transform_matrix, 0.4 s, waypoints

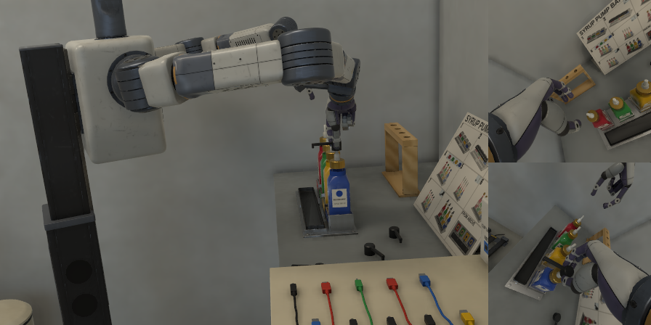R 563 -114 238, 0 1 -100, 42 91 1, 17, tips 15 30 124, 24 61 125, 6 63 125, -10 43 56, -22 42 51. L 667 135 323, 0 0 -100, -92 39 0, 49, tips 16 -15 124, 24 -79 125, 6 -79 126, -10 -41 66, -21 -39 60. Base. Camera -142 -1372 587, 32 91 -26, 93 -36 -9
right matrix: -0.907 0.421 0.004 0.563 0.421 0.907 0.010 -0.114 0.001 0.011 -1.000 0.238; gripper: 0.017; thumb: 0.015 0.030 0.124; index: 0.024 0.061 0.125; middle: 0.006 0.063 0.125; ring: -0.010 0.043 0.056; little: -0.022 0.042 0.051
left matrix: -0.385 -0.923 0.003 0.667 -0.923 0.385 -0.003 0.135 0.002 -0.004 -1.000 0.323; gripper: 0.049; thumb: 0.016 -0.015 0.124; index: 0.024 -0.079 0.125; middle: 0.006 -0.079 0.126; ring: -0.010 -0.041 0.066; little: -0.021 -0.039 0.060
base: 0.000 0.000 0.000

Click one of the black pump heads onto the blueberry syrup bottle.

right matrix: -0.913 0.408 -0.002 0.563 0.408 0.913 0.009 -0.114 0.005 0.008 -1.000 0.241; gripper: 0.003; thumb: 0.017 0.053 0.116; index: 0.022 0.051 0.122; middle: 0.006 0.052 0.121; ring: -0.011 0.043 0.055; little: -0.021 0.041 0.052
left matrix: -0.385 -0.923 0.005 0.667 -0.923 0.385 0.012 0.135 -0.013 0.000 -1.000 0.323; thumb: 0.015 -0.015 0.124; middle: 0.005 -0.079 0.125
base: 0.000 0.000 -0.001
